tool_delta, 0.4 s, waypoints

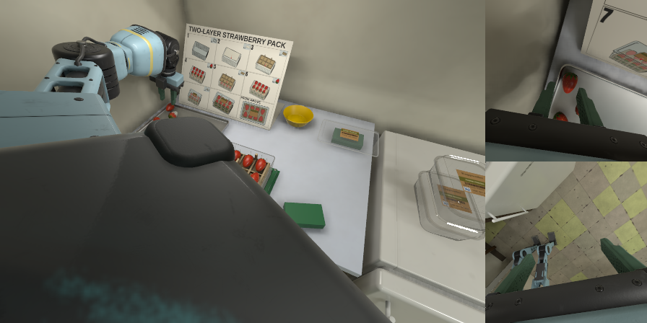R 426 325 -225, 0 100 0, 60 0 -80, 110. L -296 466 724, -23 97 9, 91 25 -32, 37. Base. Head 53 50. Camera 525, 0 76 65, 100 0 0

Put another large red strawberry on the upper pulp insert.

R500500500 L503507531500501499497 B500500500
